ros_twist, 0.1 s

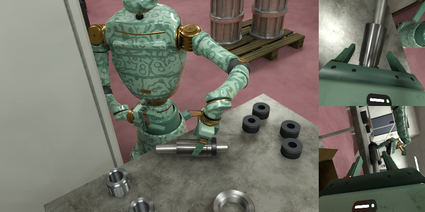R 455 181 28, 19 98 4, -1 -4 100, 58. L 577 357 65, 5 -35 -94, -99 -16 1, 92. Camera 1300 509 838, -73 -28 -62, -28 95 -10

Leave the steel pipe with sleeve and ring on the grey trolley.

right_twist: {linear: {x: -0.002, y: 0.003, z: -0.003}, angular: {x: 0.00, y: 0.00, z: 0.00}}
right_gripper: {position: 0.058}
left_twist: {linear: {x: -0.028, y: 0.024, z: 0.174}, angular: {x: 0.00, y: 0.00, z: 0.00}}
left_gripper: {position: 0.092}
